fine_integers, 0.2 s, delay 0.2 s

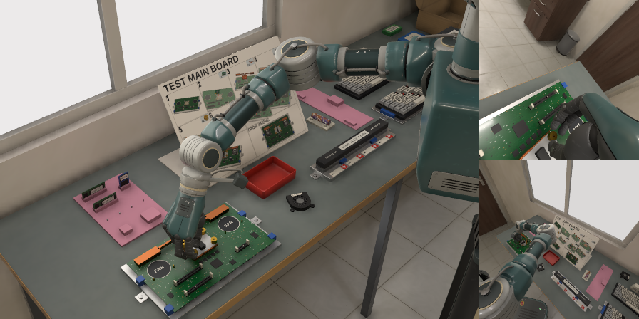R 541 162 859, -1 -9 -100, 12 99 -9, 14, tips 14 31 124, 24 60 125, 6 60 125, -10 43 56, -22 42 51. Base. Camera 189 948 1802, 23 -75 -63, -96 -29 0
54112,16180,85867,-1846,-31301,1386,1381,1432,3136,12361,2407,6010,12453,580,6025,12479,-1003,4254,5622,-2182,4197,5094,0,0,0

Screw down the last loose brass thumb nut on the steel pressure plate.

53986,16165,85623,9689,-30166,1404,1609,1530,3100,12470,2430,6174,12504,580,6224,12479,-993,4010,6426,-2109,4006,5699,-4,-15,-3
